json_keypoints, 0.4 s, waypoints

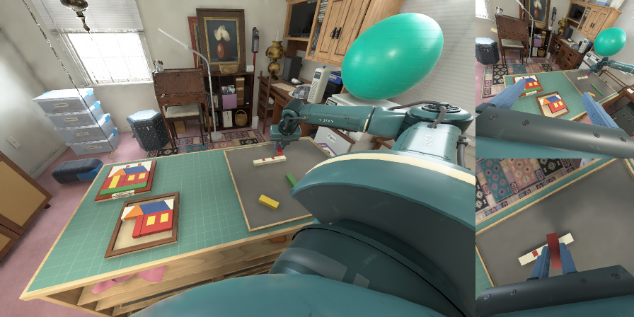R 389 -588 955, 27 -26 -93, -68 -73 1, 20. L 466 192 1246, 42 -85 -33, -88 -46 8, 110. Base. Head -43 39. Camera 92 -58 1355, 57 -53 -63, -68 -73 0
{"right": {"points": [357.1, -556.3, 1066.0, 403.1, -573.0, 954.6, 375.8, -602.4, 954.9]}, "left": {"points": [416.4, 293.0, 1286.1, 408.9, 161.4, 1251.0, 523.7, 221.6, 1241.2]}, "base": [0.0, 0.0, 0.000], "head": [-0.752, 0.679]}

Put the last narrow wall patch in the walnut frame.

{"right": {"points": [383.2, -413.6, 1069.2, 427.9, -420.6, 957.0, 408.9, -444.0, 955.0]}, "left": {"points": [416.4, 293.1, 1286.2, 408.9, 161.4, 1251.0, 523.6, 221.7, 1241.2]}, "base": [-0.2, 0.0, 0.000]}
